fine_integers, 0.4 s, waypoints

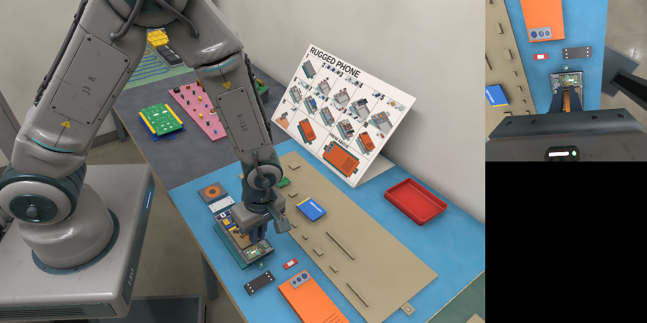R 429 43 885, -1 0 -100, -87 -50 1, 11. Base. Camera 380 -394 1523, 3 74 -68, 100 -4 0
42926,4256,88507,27177,-15676,-77,1075,0,0,0

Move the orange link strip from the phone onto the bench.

48194,8262,86653,27221,-15693,-165,0,7,1,-1
